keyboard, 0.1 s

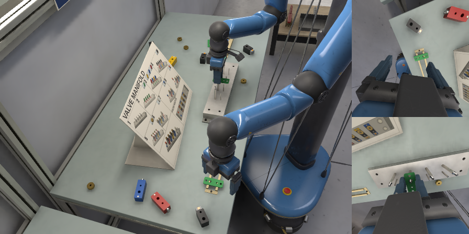R 104 847 992, 0 100 0, 31 0 95, 28. L 63 813 488, 0 100 0, -68 0 73, 94. Base. Camera 953, -6 73 68, 100 9 0

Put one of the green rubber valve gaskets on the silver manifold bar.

R> f6 s1 x28
